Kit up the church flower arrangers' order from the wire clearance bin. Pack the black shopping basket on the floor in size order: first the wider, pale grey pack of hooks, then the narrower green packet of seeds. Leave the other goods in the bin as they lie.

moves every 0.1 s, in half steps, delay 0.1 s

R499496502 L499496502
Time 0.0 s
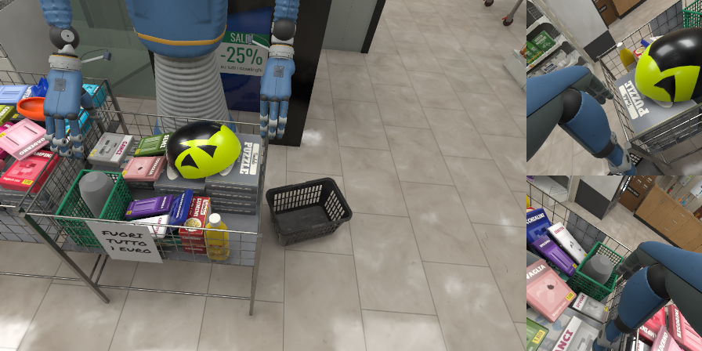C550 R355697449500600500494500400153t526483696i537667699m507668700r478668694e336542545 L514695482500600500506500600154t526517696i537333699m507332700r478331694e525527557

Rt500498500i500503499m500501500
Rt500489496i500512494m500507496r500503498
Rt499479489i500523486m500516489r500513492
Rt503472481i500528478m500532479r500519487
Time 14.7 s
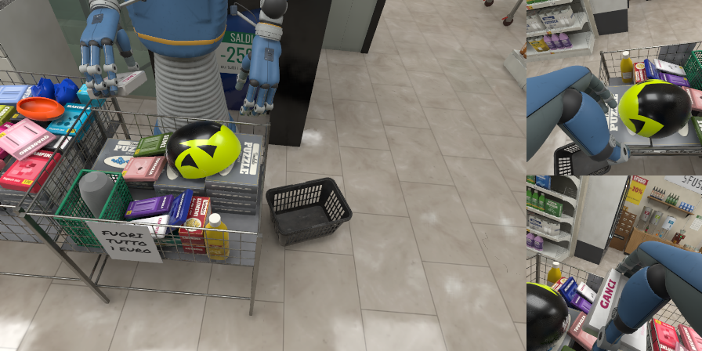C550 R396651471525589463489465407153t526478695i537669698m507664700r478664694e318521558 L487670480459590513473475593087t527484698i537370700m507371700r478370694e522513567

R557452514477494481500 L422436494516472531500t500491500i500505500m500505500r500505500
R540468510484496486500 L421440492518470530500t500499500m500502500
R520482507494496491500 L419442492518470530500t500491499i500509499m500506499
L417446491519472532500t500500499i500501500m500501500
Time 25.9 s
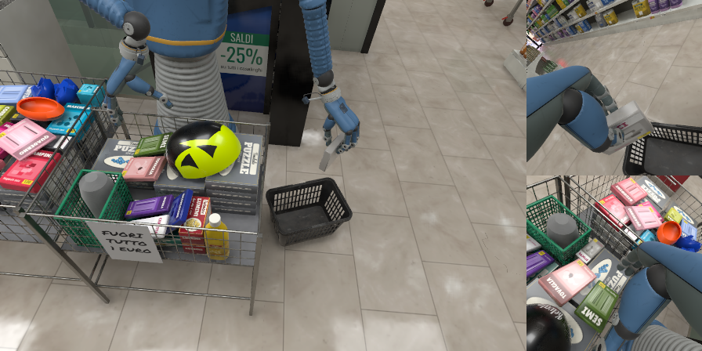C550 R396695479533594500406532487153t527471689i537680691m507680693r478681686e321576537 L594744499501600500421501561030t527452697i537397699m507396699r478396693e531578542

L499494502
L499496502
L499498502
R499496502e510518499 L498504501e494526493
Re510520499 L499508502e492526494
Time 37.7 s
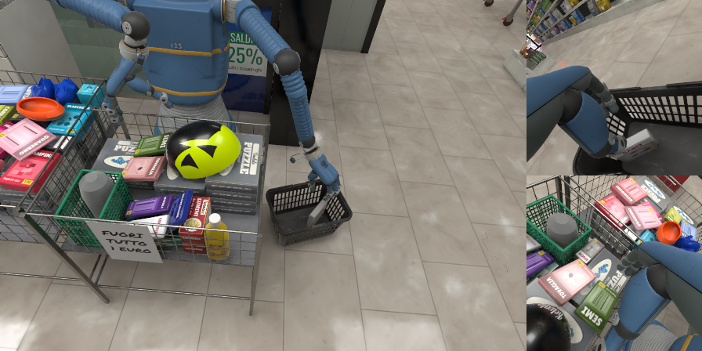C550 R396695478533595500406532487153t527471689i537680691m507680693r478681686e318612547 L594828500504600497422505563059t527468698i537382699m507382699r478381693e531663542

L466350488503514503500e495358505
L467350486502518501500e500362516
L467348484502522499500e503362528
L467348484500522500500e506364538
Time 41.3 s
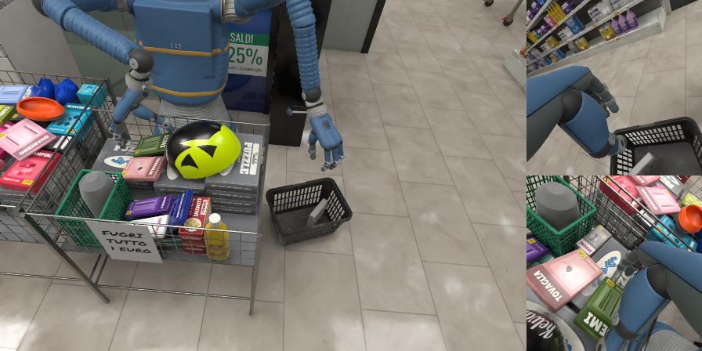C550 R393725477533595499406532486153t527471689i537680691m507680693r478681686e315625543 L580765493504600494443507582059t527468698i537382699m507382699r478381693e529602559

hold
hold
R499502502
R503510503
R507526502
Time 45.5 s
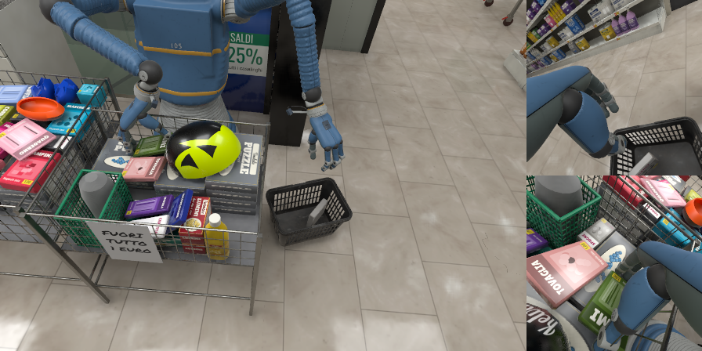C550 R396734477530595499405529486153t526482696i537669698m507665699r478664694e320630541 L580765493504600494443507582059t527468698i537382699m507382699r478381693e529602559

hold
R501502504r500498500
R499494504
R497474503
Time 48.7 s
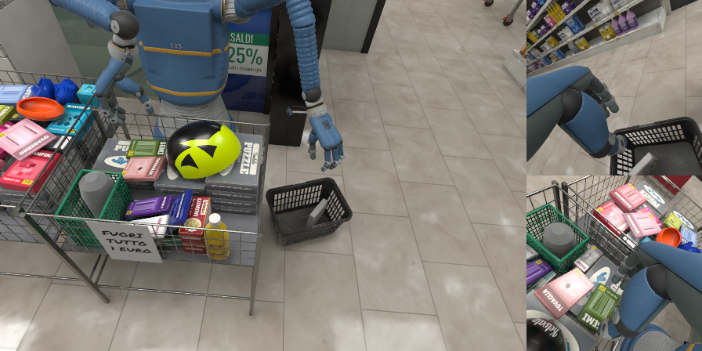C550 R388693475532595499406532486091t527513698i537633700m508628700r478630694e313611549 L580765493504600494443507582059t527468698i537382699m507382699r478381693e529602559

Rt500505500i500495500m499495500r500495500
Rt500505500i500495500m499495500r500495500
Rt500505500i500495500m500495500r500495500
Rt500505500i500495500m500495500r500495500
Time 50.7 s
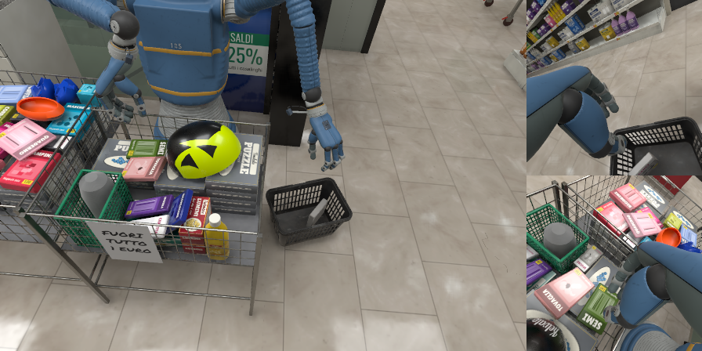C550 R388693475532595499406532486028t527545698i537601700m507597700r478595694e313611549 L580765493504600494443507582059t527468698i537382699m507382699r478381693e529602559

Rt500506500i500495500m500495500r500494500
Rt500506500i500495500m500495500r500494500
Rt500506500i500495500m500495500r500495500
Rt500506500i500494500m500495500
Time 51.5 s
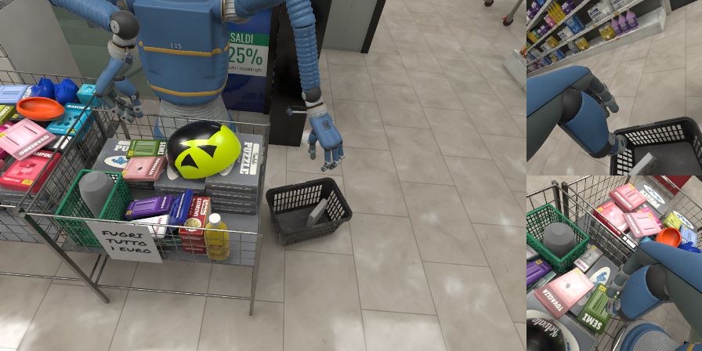C550 R388693475532595499406532486001t527559698i537588700m507585700r478585694e313611549 L580765493504600494443507582059t527468698i537382699m507382699r478381693e529602559

R495502503t500485499i500521501m500514499r500520500
R489512505503502503500t500476500i500524500m500519500r500526500
R483524506503504505500t500473500i500523500m500520500r500526500
R479534507504504509500t500473500i500521499m500523500r500527500
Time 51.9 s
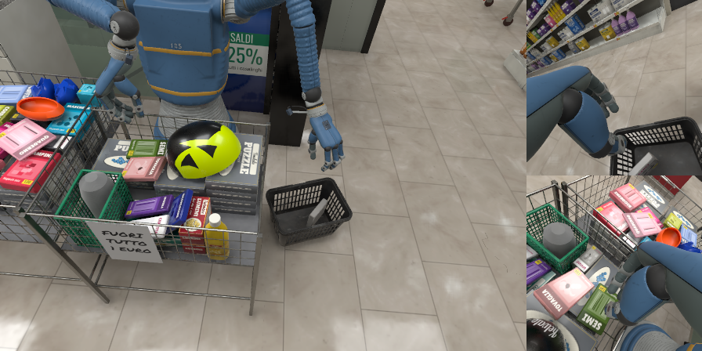C550 R387695475531595500406531487036t527542698i537608700m507601699r478608694e313612548 L580765493504600494443507582059t527468698i537382699m507382699r478381693e529602559

R475540508504504509500t500473500i500526500m500527501r500519501
R473542509507504511500t500474500i500529500m500531501r500526500
R471544510507504511500t500479500i500526499m500525501r500523500
R471546510507504511500t500479500i500527499m500532499r500527499
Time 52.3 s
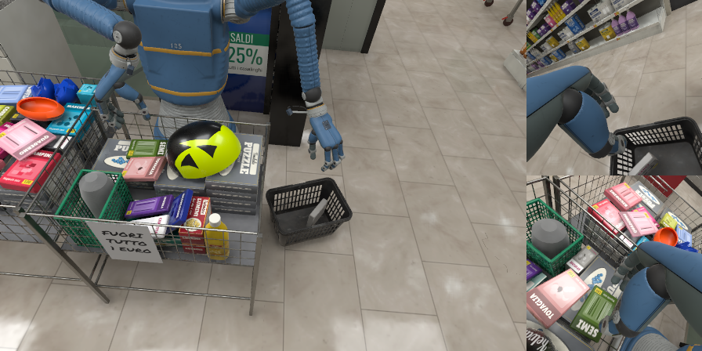C550 R383702476526597502404526490104t527509698i537641701m507637701r478639695e314615547 L580765493504600494443507582059t527468698i537382699m507382699r478381693e529602559

R474544511505504511500t501482500m500527499r500523499
R476544510505504511500t500486499r500517499
R480544509505504511500t500490498i500505499
R486546508504504509500
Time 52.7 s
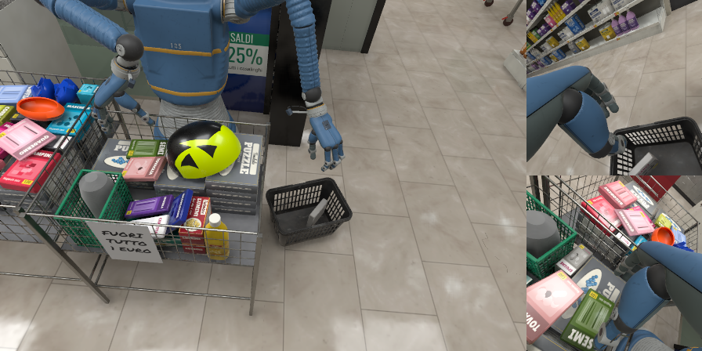C550 R379711478519598505402520493153t527487698i537664699m507667700r478667694e316618545 L580765493504600494443507582059t527468698i537382699m507382699r478381693e529602559

R489546507504504507500
R493546506503502505500
R497546505
R503544505501500504500
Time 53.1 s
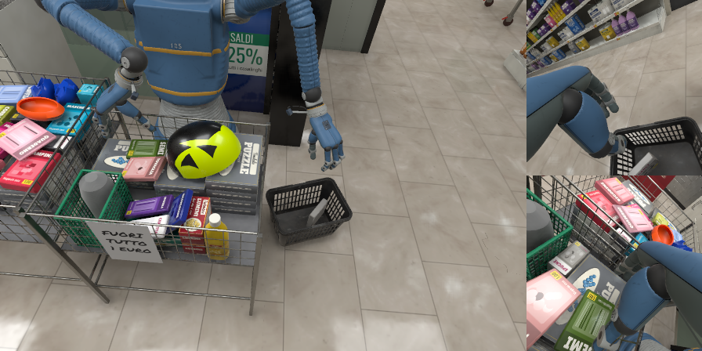C550 R377719479515599507401515496153t527482696i537667698m507668700r478668693e318623543 L580765493504600494443507582059t527468698i537382699m507382699r478381693e529602559

R507542504
R511540503
R511538503
R509532502
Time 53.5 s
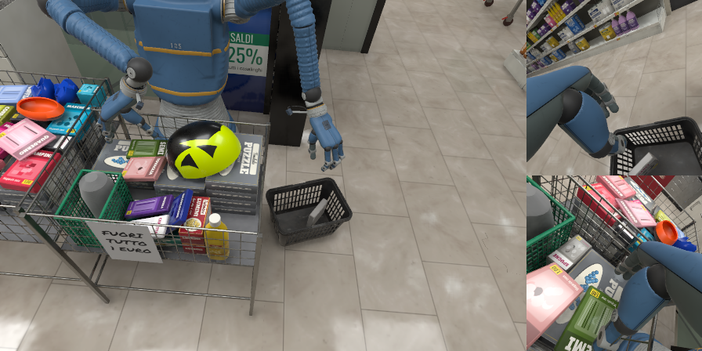C550 R378727479513599508401514496153t527482696i537667698m507668700r478669693e321627541 L580765493504600494443507582059t527468698i537382699m507382699r478381693e529602559

R507524502
R505516503
hold
hold
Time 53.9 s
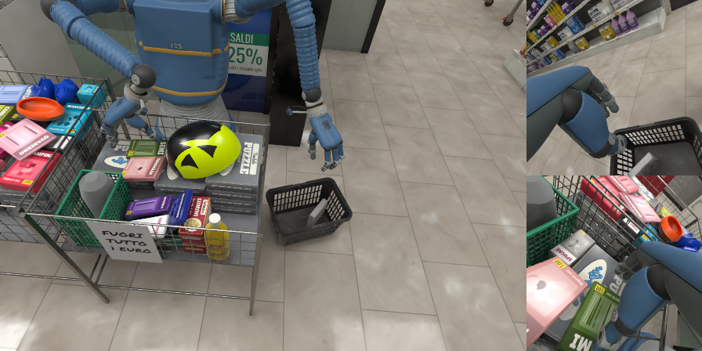C550 R380732479514599508401514496153t527482696i537667698m507668700r478669693e322629541 L580765493504600494443507582059t527468698i537382699m507382699r478381693e529602559

hold
R497504503
R497516503
R499534502
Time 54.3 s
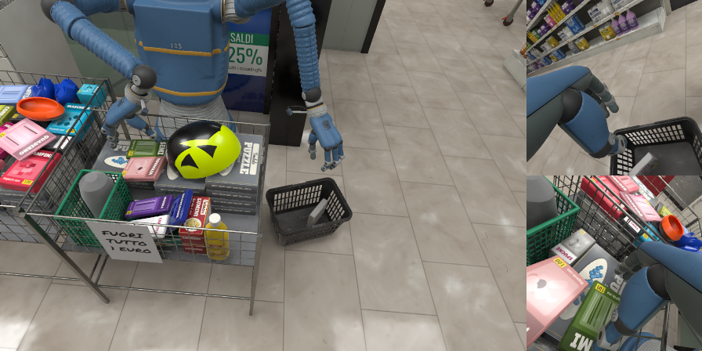C550 R380733479514599508401514496153t527482696i537667698m507668700r478669693e322629541 L580765493504600494443507582059t527468698i537382699m507382699r478381693e529602559

R498546501
R500548500
R499540502
R501534504
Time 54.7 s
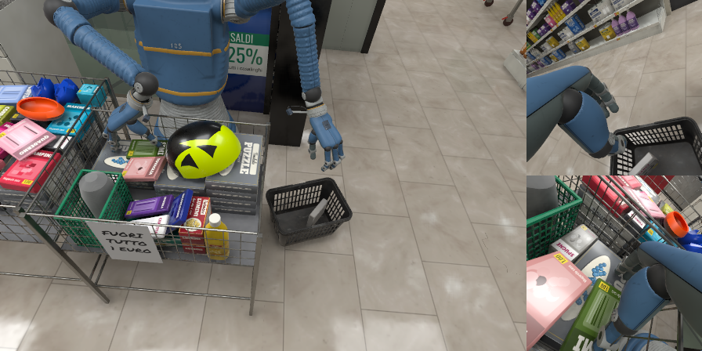C550 R379739479511599508401511496153t527482696i537667698m506667699r478669693e325633539 L580765493504600494443507582059t527468698i537382699m507382699r478381693e529602559

R499534504
Rm501502502
R499528504m501503502
R493526504
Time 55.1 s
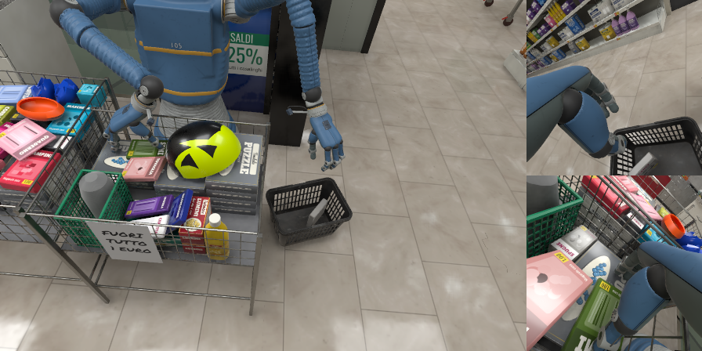C550 R379740479507599508400508496153t526482696i537667698m506666698r478669693e328634539 L580765493504600494443507582059t527468698i537382699m507382699r478381693e529602559

R486528504m502504502
R474528503m502505502
R462528504t500502501
R451528502t500503501m502510502
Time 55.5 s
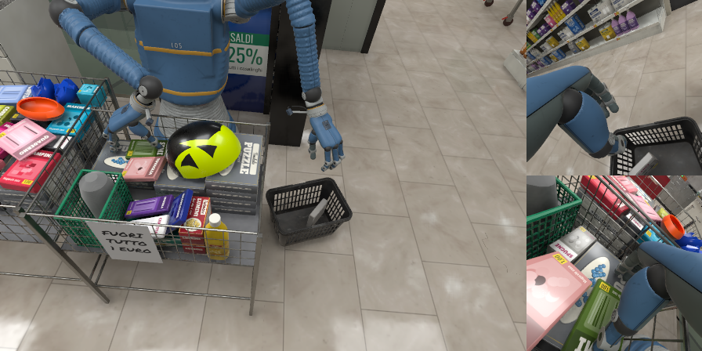C550 R377740479507599508400507496153t526480695i537667698m507658700r478669693e326633539 L580765493504600494443507582059t527468698i537382699m507382699r478381693e529602558

R449528503t501504501m502516501
R455528501m501521500 L498494501
R466530503t501503501m501525499
R478530504m501527498
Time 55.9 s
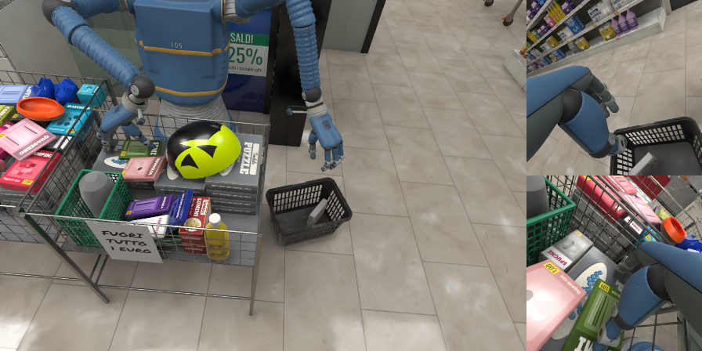C550 R371740478507599508400507496152t527483696i537667698m508656701r478669693e321632540 L580765493504600494443507582059t527468698i537382699m507382699r478381693e529602559

Rm501528498
R489524505m500526497 L499496502
R491516504m500522498
R497502503498500484500m500515498
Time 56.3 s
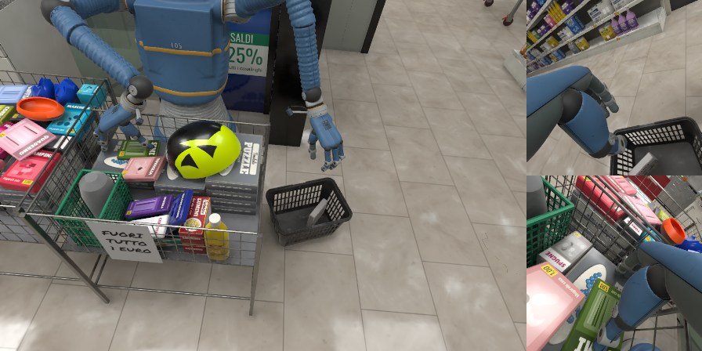C550 R370740478507599508400507496153t527482696i537667698m508679698r478669693e320632540 L580765493504600494443507582059t527468698i537382699m507382699r478381693e529602559

R506488500495500489500t500503501m500507499
R526478495491500496500m499500500
R545472490486498504500m499493501 L499496502
R557466489484498510500t500499500m500487502
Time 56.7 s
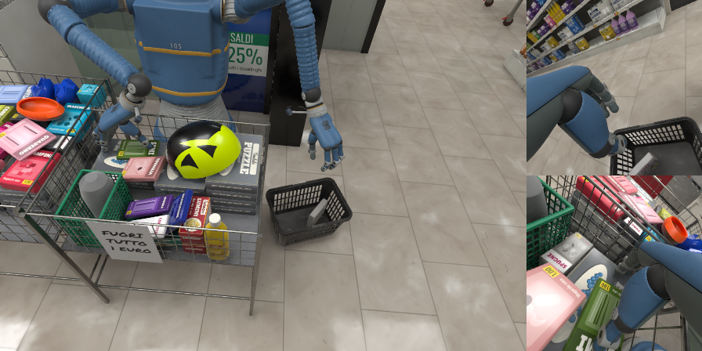C550 R373738477508600504400508496153t527485697i537667698m507683698r478669693e321630540 L580765493504600494443507582059t527468698i537382699m507382699r478381693e529602559

R555472488483500513500t500498500m500486502
R541480491487500512500t500498499m500490501
R527486493489500507500
hold
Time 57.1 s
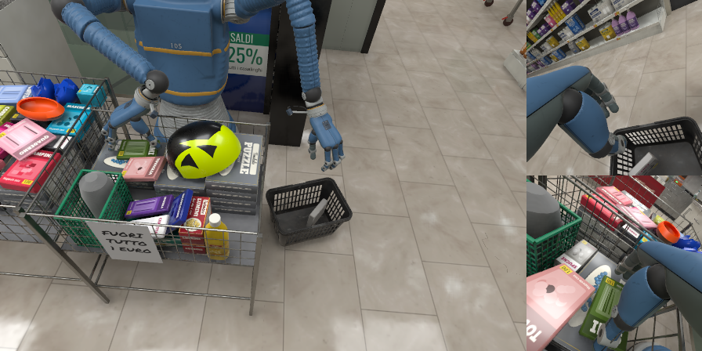C550 R381734475500600496400500495153t527482696i537667698m507669700r478669693e333629540 L580765493504600494443507582059t527468698i537382699m507382699r478381693e529602559

R504494499 L498494501
R499498502500500500500
R499498502
hold
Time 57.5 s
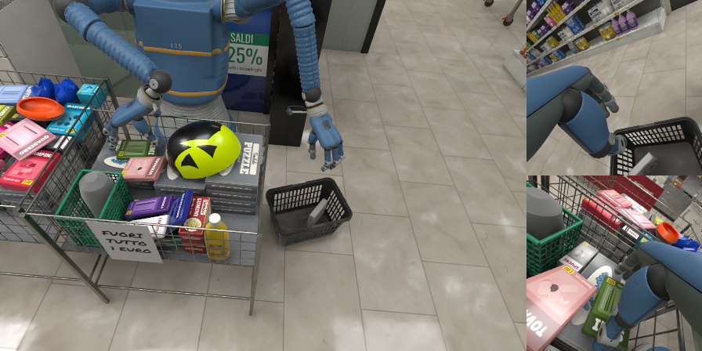C550 R381734474500600495400500495153t527482696i537667698m507668700r478669693e334628540 L580765493504600494443507582059t527468698i537382699m507382699r478381693e529602559

Rt500498500i500502499m500502499r500502499
Rt500491495i500512494m500509495r500509495
Ri500513494m500508495
Ri500506496
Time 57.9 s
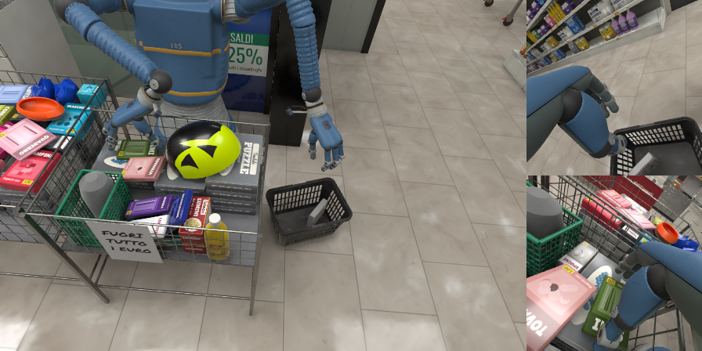C550 R381734474500600495400500495153t527475692i537677694m507675696r478676689e334629540 L580765493504600494443507582059t527468698i537382699m507382699r478381693e529602559

hold
hold
hold
hold
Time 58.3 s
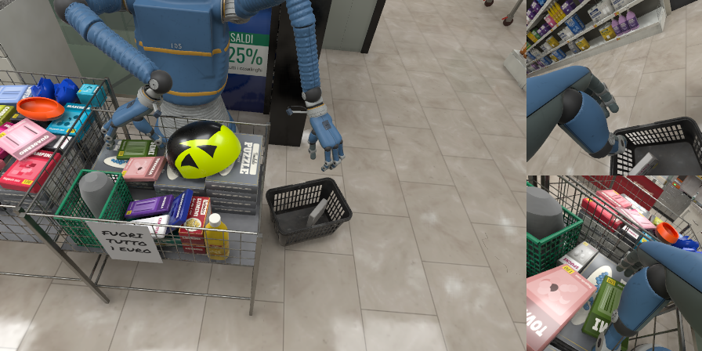C550 R381734474500600495400500495153t527474691i537676693m507677695r478677688e334628540 L580765493504600494443507582059t527468698i537382699m507382699r478381693e529602559

R499498502
R499502502500498500500
R496510501
R496522501500496500500
R496530501
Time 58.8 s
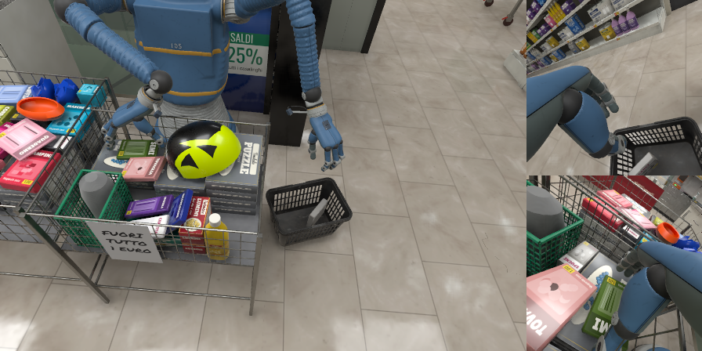C550 R381735474500600495400500494153t527473691i537676693m507677695r478677688e333629540 L580765493504600494443507582059t527468698i537382699m507382699r478381693e529602559

R499532502
R499528502
R499520502
R499512502
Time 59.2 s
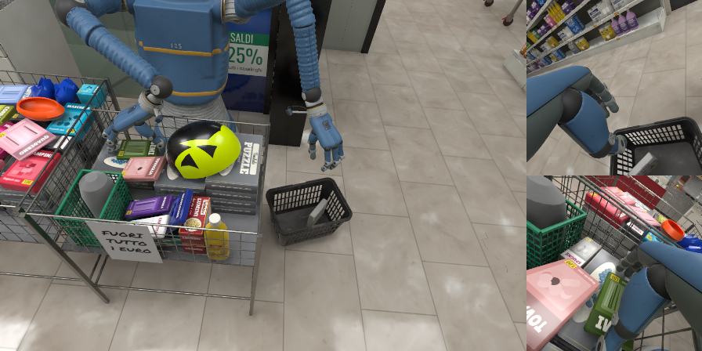C550 R381741474500600495400500494153t527473691i537676693m507677695r478677688e334632539 L580765493504600494443507582059t527468698i537382699m507382699r478381693e529602559

R499504502
hold
hold
hold
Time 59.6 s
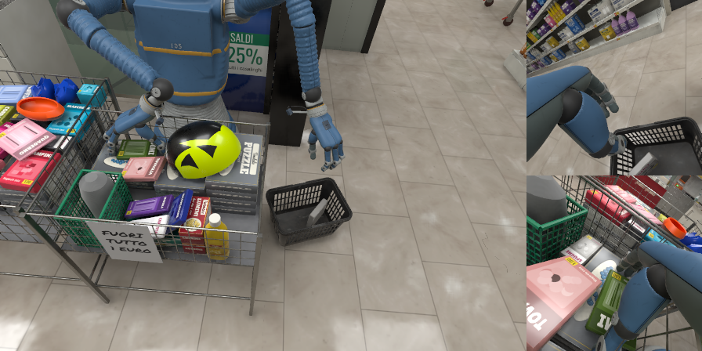C550 R381742474500600495400499494153t527473691i537676693m507677694r478677688e334633539 L580765493504600494443507582059t527468698i537382699m507382699r478381693e529602559

hold
R498500501
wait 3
Rt500504503i500496503m500495503r500495503
hold
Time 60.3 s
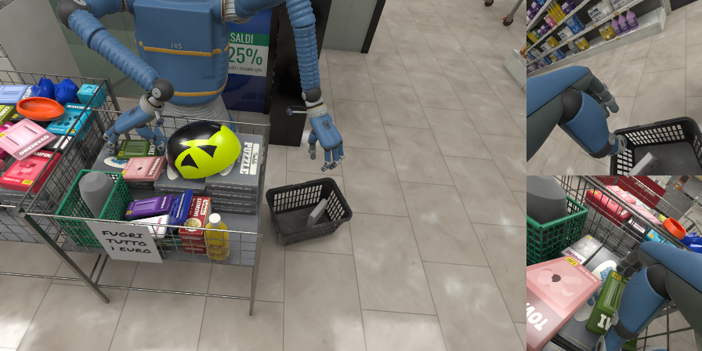C550 R381742474499600495400499494153t527473691i537676693m507677694r478677688e335633539 L580765493504600494443507582059t527468698i537382699m507382699r478381693e529602559

Rt500505503i500495503m500495503r500495503
Rt500505502i500493503m500494503r500495503
Rt500505503i500494503m500493503r500495502
Ri500495502m500493503r500495501
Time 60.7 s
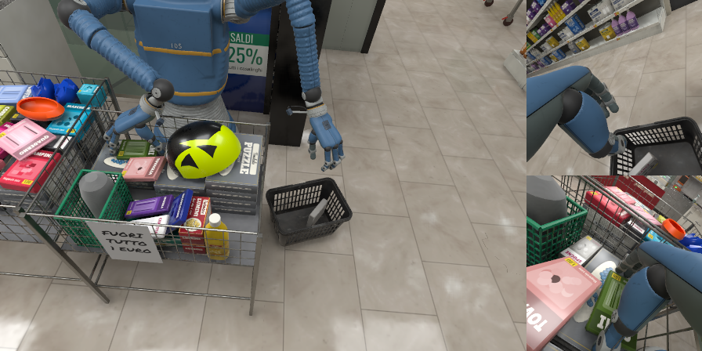C550 R381742474498600495400498494153t527479695i537669697m507674697r478670693e335633539 L580765493504600494443507582059t527468698i537382699m507382699r478381693e529602559

Rt500505502i500497501m500492502r500495500
Rt500501500i500501500m500492502r500494500
Ri500502499m500492501r500494500
Rr500499501
